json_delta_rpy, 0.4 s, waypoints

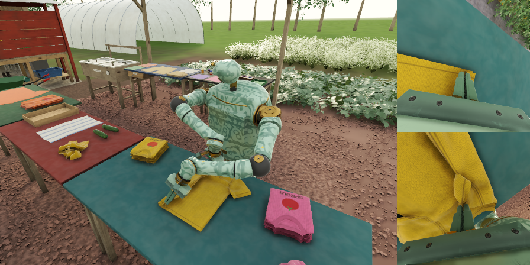R 336 89 68, -15 -19 -97, -18 -96 21, 2. L 644 93 43, 51 -25 -82, 19 -90 39, 2. Base. Camera 993 723 786, -58 -66 -48, -75 67 -2

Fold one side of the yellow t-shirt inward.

{"right": {"position": {"x": -3.9, "y": 14.3, "z": -27.1}, "rotation": {"roll": -0.7, "pitch": -4.2, "yaw": -5.5}, "grip": 0.01}, "left": {"position": {"x": -0.7, "y": 5.9, "z": -10.0}, "rotation": {"roll": -2.5, "pitch": -0.7, "yaw": 0.0}, "grip": 0.00}}
